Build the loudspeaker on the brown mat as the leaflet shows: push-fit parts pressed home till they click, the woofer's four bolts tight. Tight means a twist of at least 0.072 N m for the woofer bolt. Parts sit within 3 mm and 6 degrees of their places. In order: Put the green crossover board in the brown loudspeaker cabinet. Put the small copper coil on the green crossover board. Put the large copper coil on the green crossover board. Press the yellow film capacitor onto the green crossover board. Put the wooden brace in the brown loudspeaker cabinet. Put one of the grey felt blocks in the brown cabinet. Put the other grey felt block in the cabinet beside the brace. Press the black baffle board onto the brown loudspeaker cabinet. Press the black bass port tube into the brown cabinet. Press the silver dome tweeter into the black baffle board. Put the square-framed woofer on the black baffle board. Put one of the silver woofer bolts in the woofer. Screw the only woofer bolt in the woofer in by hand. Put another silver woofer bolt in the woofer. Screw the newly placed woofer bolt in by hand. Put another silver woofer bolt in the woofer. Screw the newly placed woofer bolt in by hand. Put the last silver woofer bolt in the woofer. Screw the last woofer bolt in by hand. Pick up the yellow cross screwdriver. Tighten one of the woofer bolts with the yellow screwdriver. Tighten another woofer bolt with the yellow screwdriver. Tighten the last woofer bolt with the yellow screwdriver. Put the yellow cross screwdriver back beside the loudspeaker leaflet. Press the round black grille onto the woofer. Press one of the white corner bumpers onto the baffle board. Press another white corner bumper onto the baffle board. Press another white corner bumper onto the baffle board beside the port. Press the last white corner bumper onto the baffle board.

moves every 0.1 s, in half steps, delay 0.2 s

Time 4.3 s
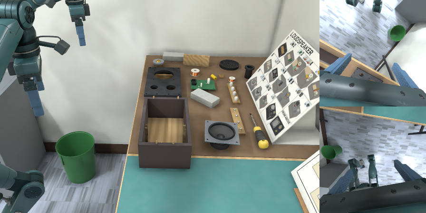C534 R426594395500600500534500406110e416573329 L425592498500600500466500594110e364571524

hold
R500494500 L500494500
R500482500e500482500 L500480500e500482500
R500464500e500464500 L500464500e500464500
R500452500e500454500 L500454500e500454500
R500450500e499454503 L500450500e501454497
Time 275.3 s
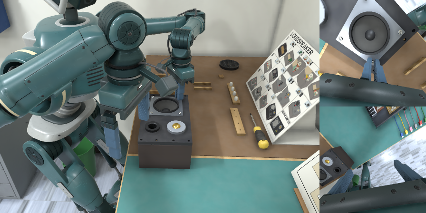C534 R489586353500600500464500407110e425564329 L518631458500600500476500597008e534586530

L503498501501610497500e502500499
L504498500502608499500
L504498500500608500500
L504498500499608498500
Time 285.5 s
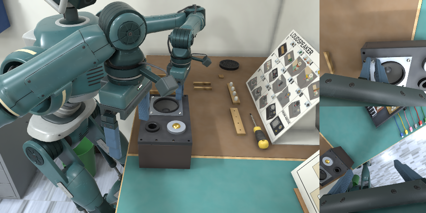C534 R489586353500600500464500407110e425564329 L518630458501600500493500400014e534582531

L500498500500392500500
L500500500500390500500
L500500500498398501500
L500500500498436501500
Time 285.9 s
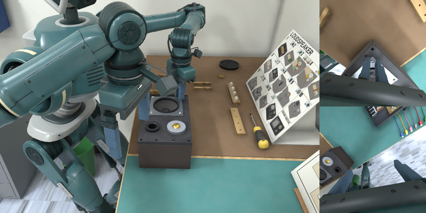C534 R489586353500600500464500407110e425564329 L518630458501600500575500434014e534580531

L500500500500478500500
hold
hold
hold
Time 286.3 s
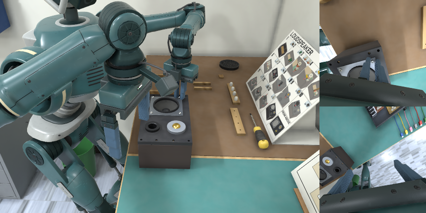C534 R489586353500600500464500407110e425564329 L518630458501600500586499449014e534580531

L500500500500500500487
hold
hold
hold
L502500499500526500500
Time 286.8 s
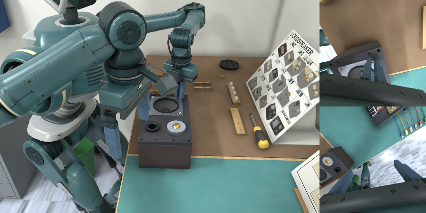C534 R489586353500600500464500407110e425564329 L518630458501600500586500449008e534580531

L502500499500568500500e499496498
L502500499499598498500
L502500499499610498500
L500500500500610500500
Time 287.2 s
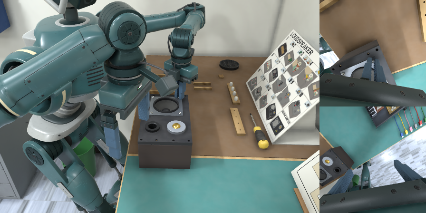C534 R489586353500600500464500407110e425564329 L518630458500600500564500424008e534580531

L500500500500608500500
L500500500499608498500
L500500500501610497500
L501500502502610499500
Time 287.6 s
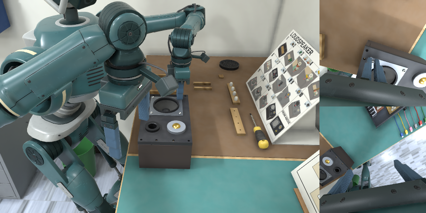C534 R489586353500600500464500407110e425564329 L518630458500600500488500401008e534582531

L501500502500610500500e499500503
L501500502500608500500
L501500502502610499500
L501500502502608499500
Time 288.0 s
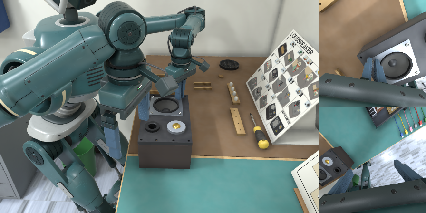C534 R489586353500600500464500407110e425563329 L518630458500600499419500442008e534583531

L501500502502608499500
L501500502502610499500
L504500503500610500500
L504498503500608500500
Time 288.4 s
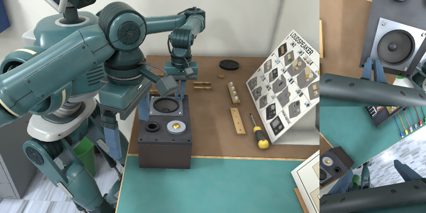C534 R489586353500600500464500407110e425564329 L518631458500600500405500530008e534585530

L504498503501608497500e499496498
L503498501501610497500
L503498501501610497500
L503498501500610500500
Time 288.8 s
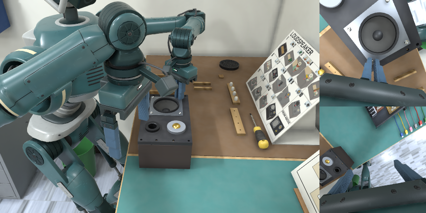C534 R489586353500600500464500407110e425564329 L518631458500600500457500590008e534586531

L503498501500608500500
L503498501501610497500
L503498501501610497500e501498497
L503498501502610499500
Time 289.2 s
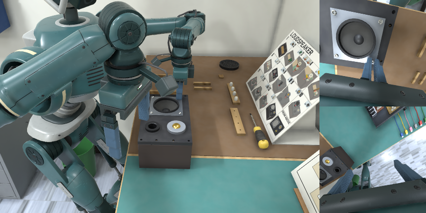C534 R489586353500600500464500407110e425564329 L518631458500600500527500596008e534588530

L503498501500610500500
L503498501499608498500
L503498501501608497500
L503498501501586497500
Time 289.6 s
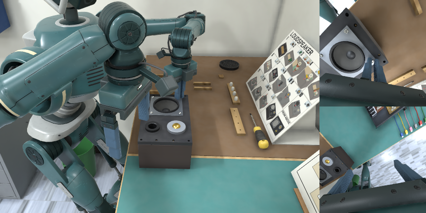C534 R489586353500600500464500407110e425564329 L518631458500600500589500545008e534589530

L503498501500540500500
L503498501500510500500
hold
hold
